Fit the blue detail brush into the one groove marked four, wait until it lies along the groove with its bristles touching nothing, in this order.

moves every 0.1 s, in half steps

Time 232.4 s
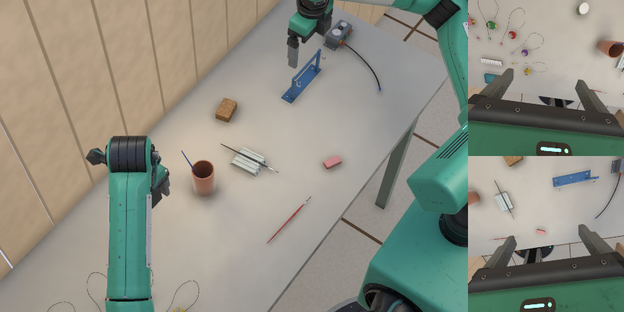C557 R539808524500600500561500579110e622793543 L452814421500600500562500578110e457799336

R501498498500500500493 L501498498
R491504486501500503500e492490498
R475512466503498506486e488476496
R456520447508496511500e481458492
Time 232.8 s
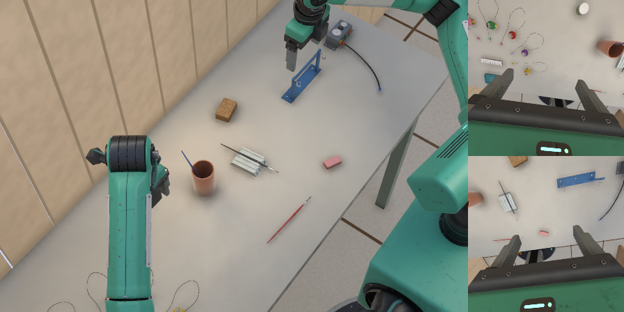C557 R536810520497600502561500580092e621791543 L451814421500600500562500578110e457799336

R439528431510494515489e464464490
R432532423513494518500e445488489
R429534421516492522489e440500489
R428532423518492526500e437506487
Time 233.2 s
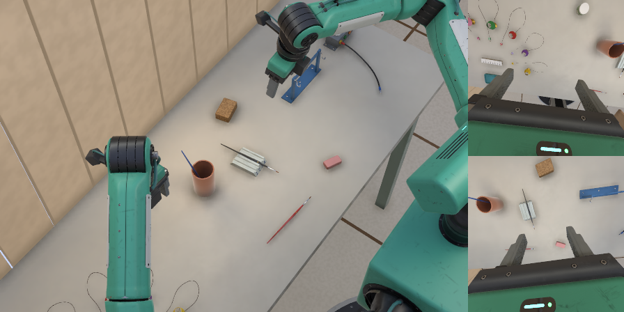C557 R521817504483598512557500582070e611786541 L451814421500600500562500578110e457799336

R429530426519490528488e434508483
R429532426521490529500
R427530429522490532488
R428528435522488532500 L503498499
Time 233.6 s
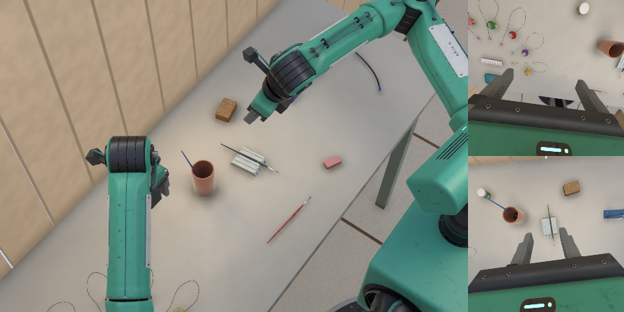C557 R505824489462589524551498586046e597788537 L451814421500600500562500578110e457799337

R431528438522488532488
R434528445522488532500e441516475
R436524450523490533496e443516474
R436524455523490533500e444522473
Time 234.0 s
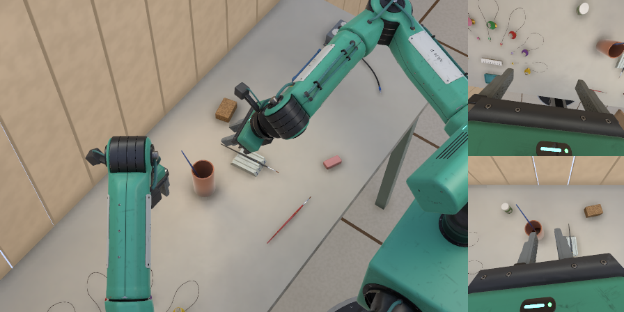C557 R491830478441574534545494589030e584790531 L451814421500600500562500578110e457799336

R434526458522488532500e449526473
R435524470520490531500
R439524479519490528500
R448522491516492522500
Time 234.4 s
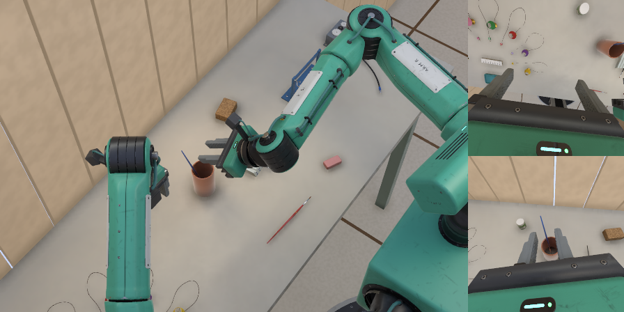C557 R477836471426555538539490592030e574796525 L451814421500600500562500578110e457799336

R461520502510496515500
R476514507
hold
hold
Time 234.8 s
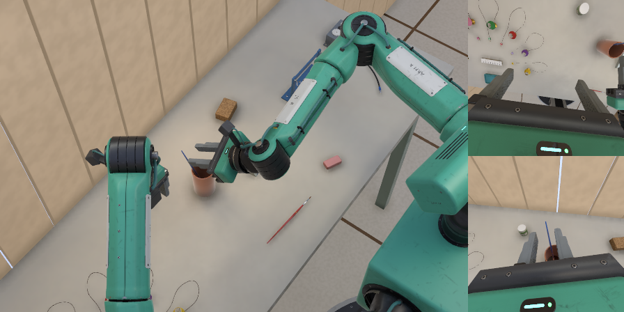C557 R473838472423550539539489592030e572799523 L451814421500600500562500578110e457799336

hold
R502498501
R499500502
R486504509501500503500e498498499
R476508515501500503496
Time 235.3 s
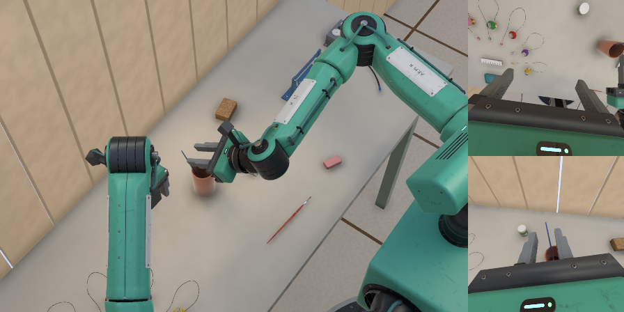C557 R471839473423550539539489591030e571799523 L451814421500600500562500578110e457799336

R471512516499500502500
R474512515499500502496
R480510512
R486508509500500500496
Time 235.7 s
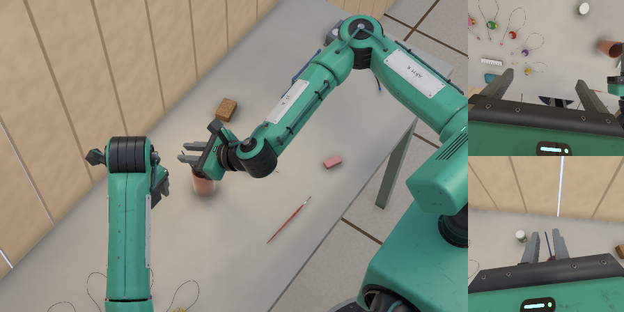C557 R465842476422549539539489591023e570801522 L451814421500600500562500578110e457799337

hold
hold
R503498499500500500496
hold
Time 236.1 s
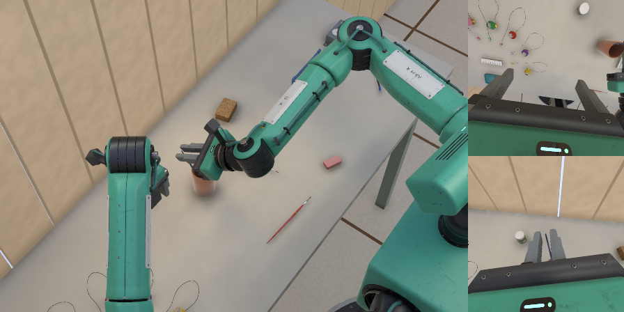C557 R464842476422550539539489591015e570802522 L451814421500600500562500578110e457799337

R502498501499500502496
hold
R504498500500500500497
hold
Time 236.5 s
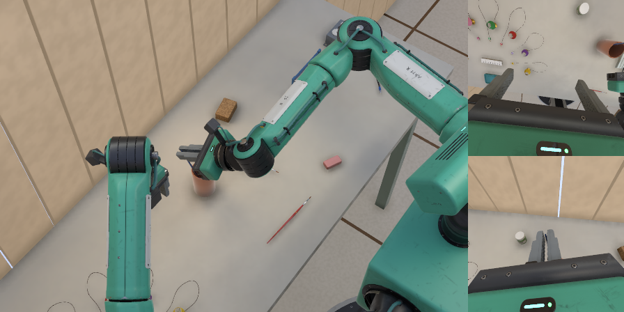C557 R464842476422549539539489591006e570802522 L451814421500600500562500578110e457799337

R503498499500500500497
hold
hold
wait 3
R504496500
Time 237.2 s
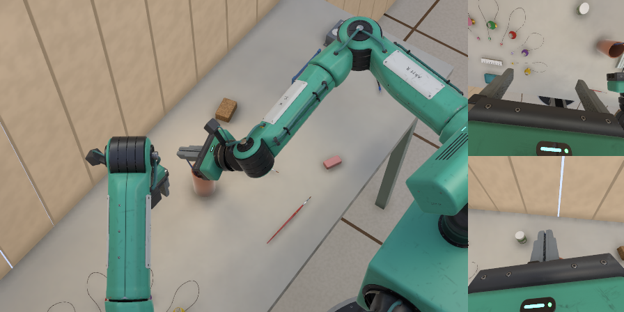C557 R464842476422550539539489591002e570802522 L451814421500600500562500578110e457799337

hold
R504496500
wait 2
R504492502
R504470502
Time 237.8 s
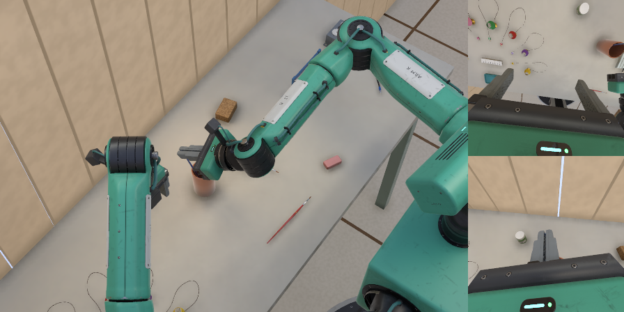C557 R464842476422550539539489591002e570802522 L451814421500600500562500578110e457799337

R502444501e504464502
R503414499e503448499
R504396500e504444497
R505392507497500496500e511444501
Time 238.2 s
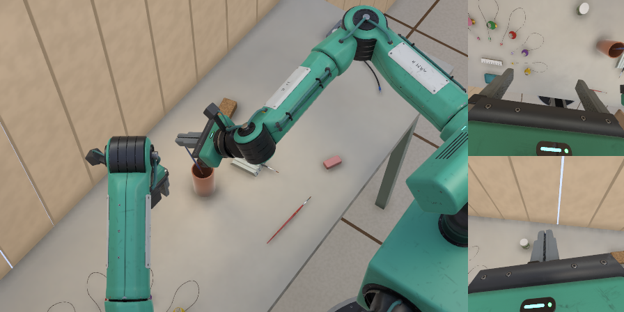C557 R464826476422549539539489591002e571792522 L451814421500600500562500578110e457799336

R508402515496502491500e512444499
R513432523490504481500
R517472527486504472500
R521510534482506466500
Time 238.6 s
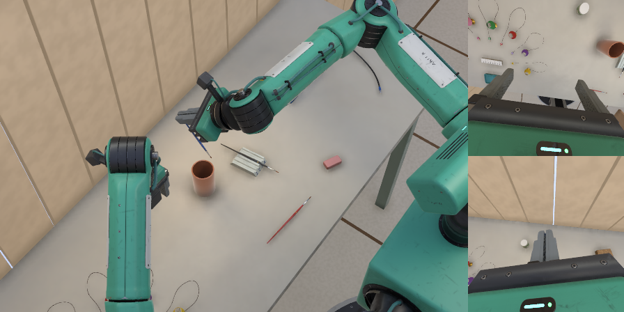C557 R466812480430562537540490591002e574783523 L451814421500600500562500578110e457799336

R521538536482506466500
R523554537482506466500
R526562541481506467500e506526510
R527566544479506466500e506528510
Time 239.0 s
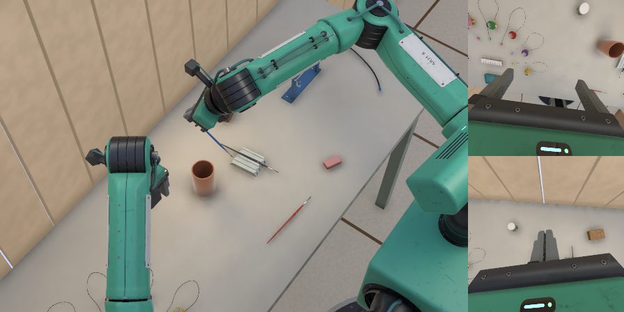C557 R471822488450581529541493591002e575786524 L451814421500600500562500578110e457799336

R528572545479506466500e502534508
R527576544481506467500e500534504
R525578543481506467500
R525578543481506467500
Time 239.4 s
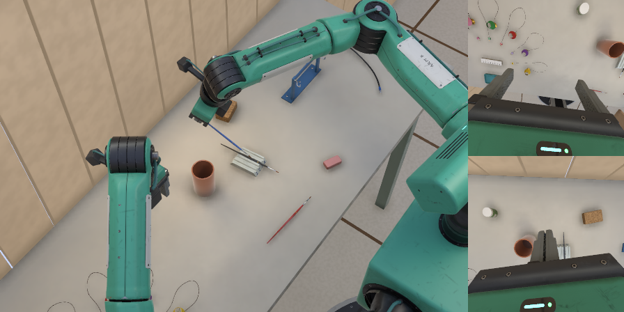C557 R476838498473594518544495590002e576793526 L451815421500600500562500578110e457799336

R527580539479506466500
R527580539479506466500
R526576536480506469500
R523572533480506469500
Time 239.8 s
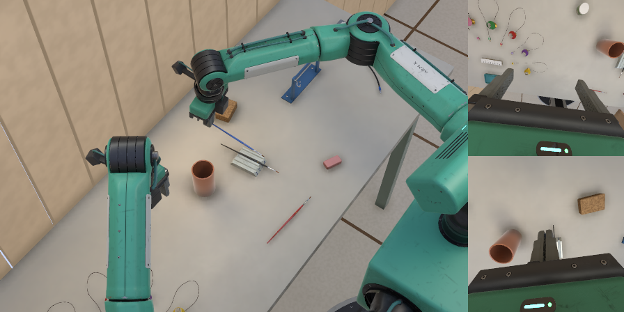C557 R481856506497600504547498588002e574802525 L451814421500600500562500578110e457799336

R523568528480506469500
R519562524480506469500
R516554520482504474500e461528468
R510550510489502483500
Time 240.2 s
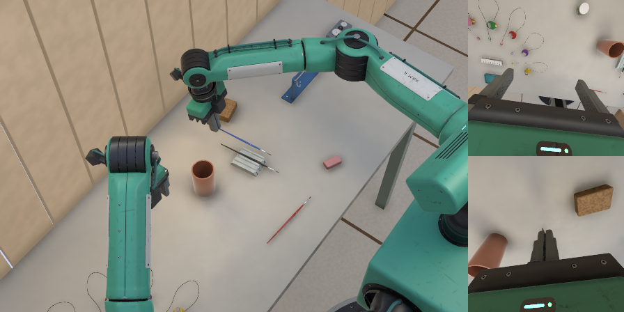C557 R484870511519598489550500587002e568810519 L451814421500600500562500578110e457799336

R507546504495502493500
R506530501
R504510502
R502498501502500501500
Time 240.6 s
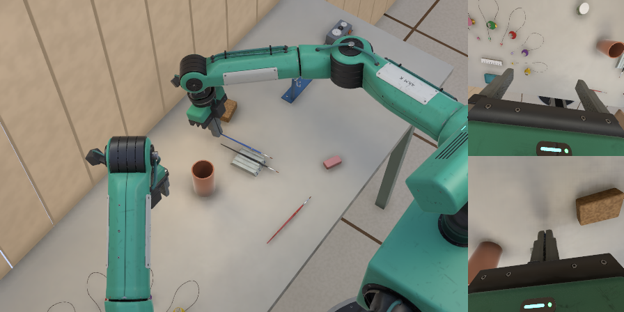C557 R485876512522597487551500586002e566814518 L451814421500600500562500578110e457799336

hold
R503500499
R504508497
R505516496500502500500
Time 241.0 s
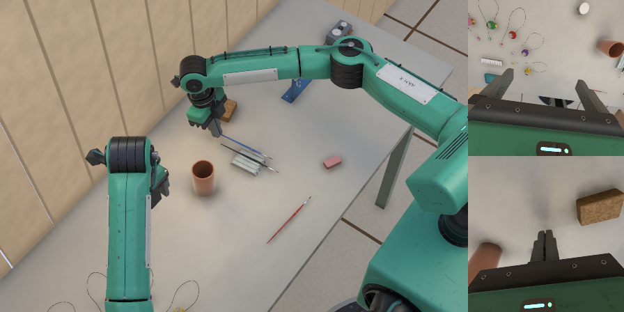C557 R485877512522597487551500586002e566814518 L451814421500600500562500578110e457799336

R505518496
R504516497
R504512497
R503508499
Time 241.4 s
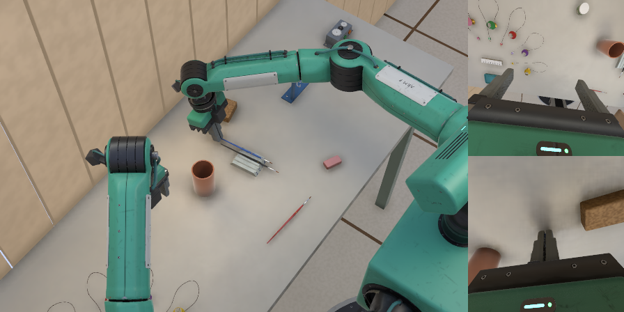C557 R485881511522597487551500586002e566816517 L451814421500600500562500578110e457799336

hold
hold
hold
R503498499500500500514
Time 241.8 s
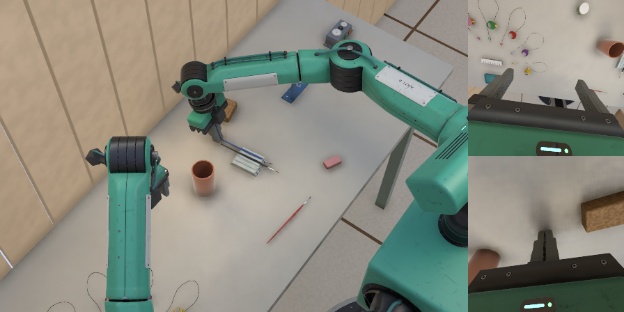C557 R485881511522597487551500586005e566816517 L451814421500600500562500578110e457799336

hold
hold
R503498499
R503484499
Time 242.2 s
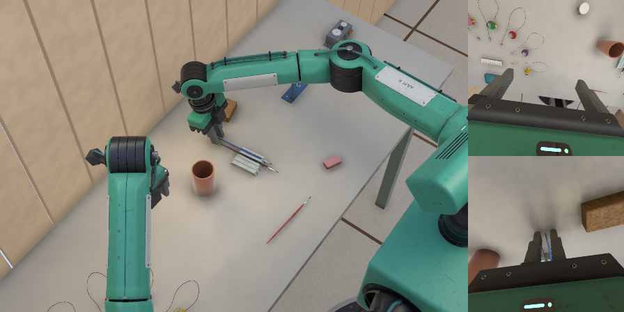C557 R485881511522597487551500586016e566816517 L451814421500600500562500578110e457799336

R503462499
R511434497500500500514
R524412488e518454521
R544406476500500500521e530454532
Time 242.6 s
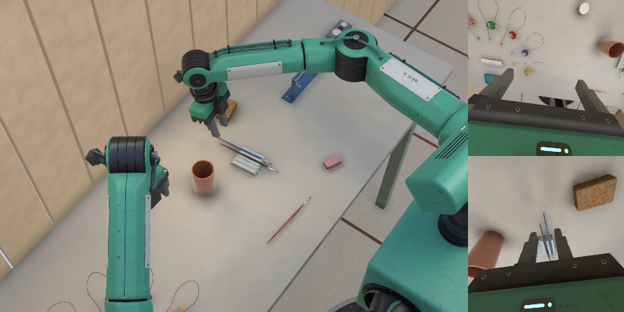C557 R488867510522597487551500586040e568810520 L451814421500600500562500578110e457799336

R563416463e549464540
R573436457500500500505
R572454459
R554470470
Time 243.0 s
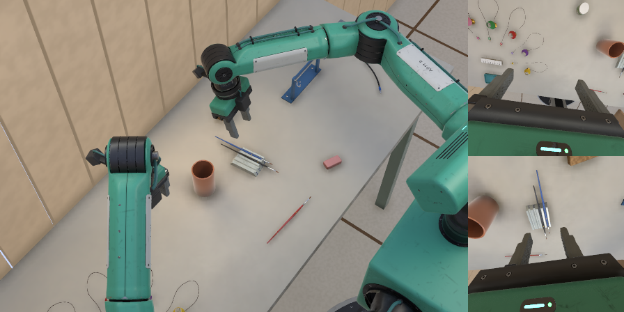C557 R502854501521597488551499586050e580804529 L451814421500600500562500578110e457799336

R528488486
hold
R503500499
R503498499
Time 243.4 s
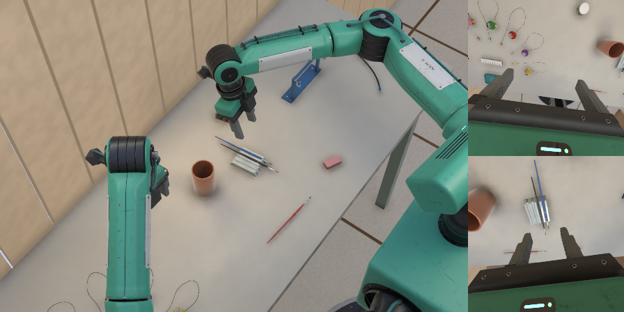C557 R503854500522597487551500586050e582804530 L451814421500600500562500578110e457799336

hold
hold
hold
hold
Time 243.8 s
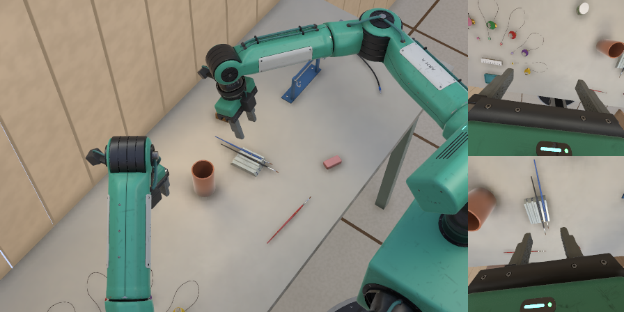C557 R504854500522597487551500586050e582804530 L451814421500600500562500578110e457799336

hold
hold
hold
hold
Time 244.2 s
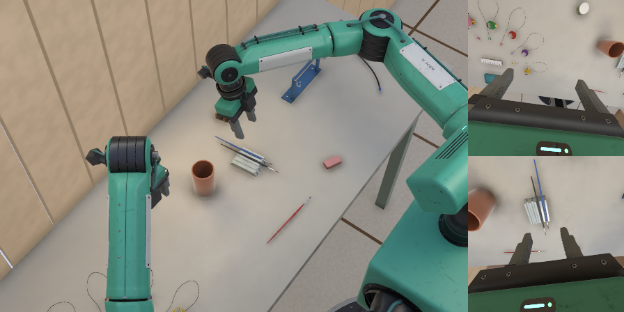C557 R503854500522597487551500586050e582804530 L451814421500600500562500578110e457799336

hold
hold
hold
hold
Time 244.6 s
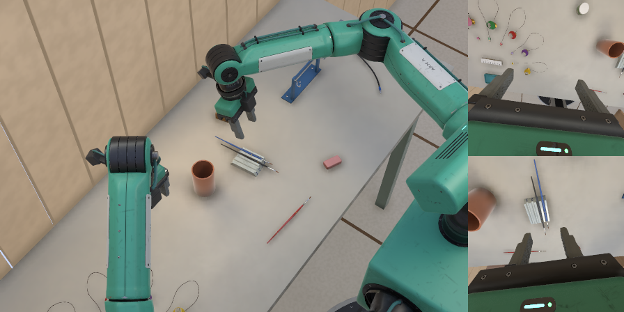C557 R503854500522597487551500586050e582804530 L451814421500600500562500578110e457799336

hold
hold
hold
hold
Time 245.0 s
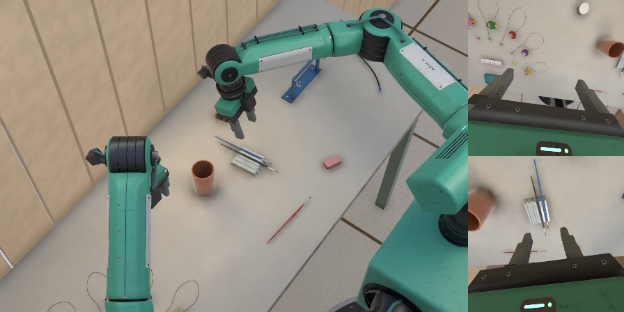C557 R503854500522597487551500586050e582804530 L451814421500600500562500578110e457799336

hold
hold
hold
hold
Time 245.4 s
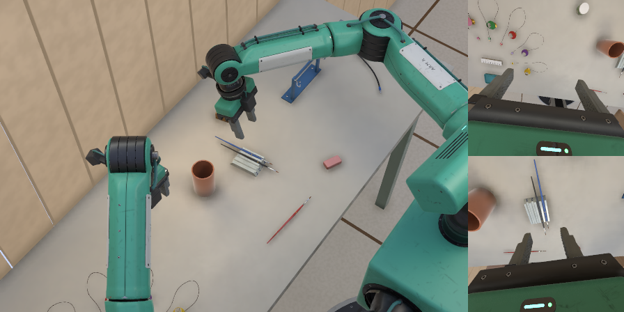C557 R503854500522597487551500586050e582804530 L451814421500600500562500578110e457799336

hold
hold
hold
hold
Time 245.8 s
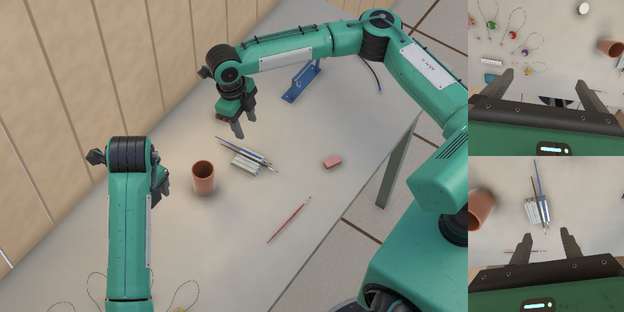C557 R503854500522597487551500586050e582804530 L451814421500600500562500578110e457799336

done
